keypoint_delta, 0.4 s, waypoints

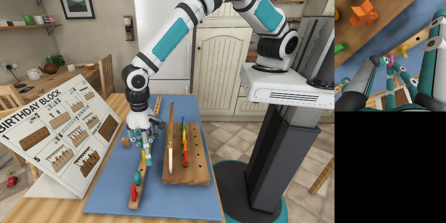R -93 402 456, 2 100 0, -100 2 6, 10, tips 0 -14 147, 113 -37 129, 7 10 148, -7 10 148, -113 -36 129. Base. Camera 473, -1 51 86, 100 2 0

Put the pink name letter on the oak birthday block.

R500496501490501500509501499t500506496i493503506m497496496r503495496l507502506
